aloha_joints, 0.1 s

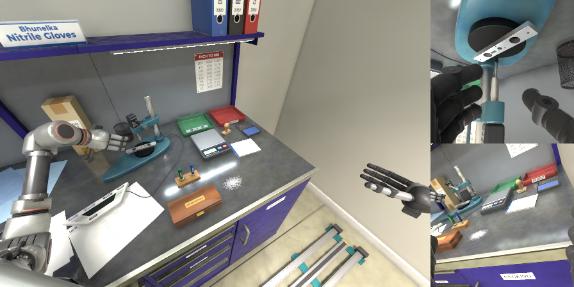R joints 9 31 26 82 -71 86 -144, 543 -421 196, 54 84 -7, 77 -52 -36, 126, tips 0 -75 145, 23 74 147, 0 74 147, -23 74 147. L joints 11 41 29 95 -124 82 63, 590 549 160, 71 -12 -69, 19 98 3, 39, tips 0 29 145, 23 -27 147, 0 -27 147, -23 -28 147. Torso joints 785. Base. Camera 132 17 623, 74 15 -65, 19 -98 0
[0.200, 0.713, 0.500, 1.665, -2.171, 1.433, 1.092, 0.31, 0.000, 0.029, 0.145, 0.023, -0.027, 0.147, 0.000, -0.027, 0.147, -0.023, -0.028, 0.147, 0.157, 0.543, 0.461, 1.423, -1.248, 1.508, -2.521, 1.00, 0.000, -0.075, 0.145, 0.023, 0.074, 0.147, 0.000, 0.074, 0.147, -0.023, 0.074, 0.147, 0.785, 0.000, 0.000, 0.000]

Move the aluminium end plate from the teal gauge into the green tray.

[0.263, 0.770, 0.421, 1.523, -2.111, 1.472, 0.935, 0.31, 0.000, 0.029, 0.145, 0.023, -0.028, 0.147, 0.000, -0.028, 0.147, -0.023, -0.028, 0.147, 0.155, 0.542, 0.462, 1.425, -1.248, 1.508, -2.520, 1.00, 0.000, -0.075, 0.145, 0.023, 0.074, 0.147, 0.000, 0.074, 0.147, -0.023, 0.074, 0.147, 0.785, 0.000, 0.000, 0.000]
